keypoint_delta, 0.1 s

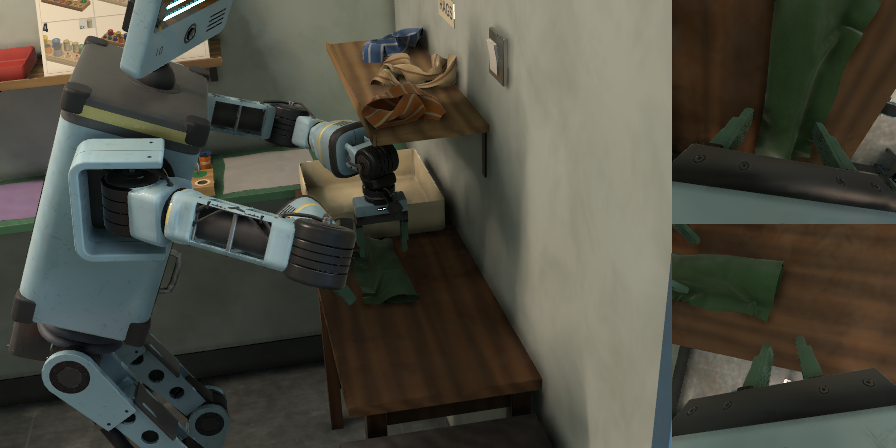R -55 928 1533, 42 88 24, 51 0 -86, 33. L 31 950 1749, 1 100 0, -99 1 -13, 83. Base. Camera 994, -3 45 89, 100 8 0

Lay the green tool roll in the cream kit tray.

R500500500 L501510500 B500500500
